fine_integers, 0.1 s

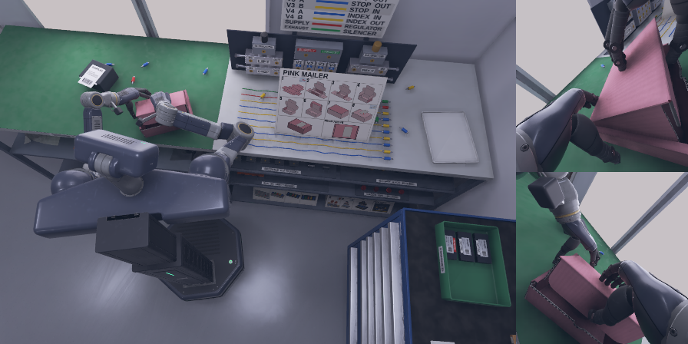R 498 4 969, 23 8 -97, 91 33 25, 59, tips 15 9 125, 21 84 126, 4 83 125, -12 84 122, -27 86 109. L 570 107 903, 2 -23 -97, -70 69 -18, 96, tips 15 12 123, 21 -106 124, 4 -106 125, -12 -107 122, -28 -105 102. Base. Camera -324 -330 2140, 38 -3 -92, -12 -99 -1
49789,423,96861,17126,24399,3046,5939,1542,909,12486,2121,8394,12552,426,8303,12505,-1218,8364,12167,-2696,8594,10919,56965,10711,90258,11641,-28273,3417,9600,1453,1225,12262,2074,-10568,12413,368,-10584,12508,-1231,-10696,12183,-2789,-10470,10199,0,0,0

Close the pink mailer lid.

49393,311,95932,16801,23903,4119,5574,1492,1351,12433,2075,8104,12552,425,8269,12493,-1218,7964,12167,-2796,8194,10919,56820,10673,90131,11562,-28300,3327,9600,1459,1236,12259,2174,-10618,12394,375,-10605,12505,-1224,-10625,12112,-2767,-10470,10233,7,11,1
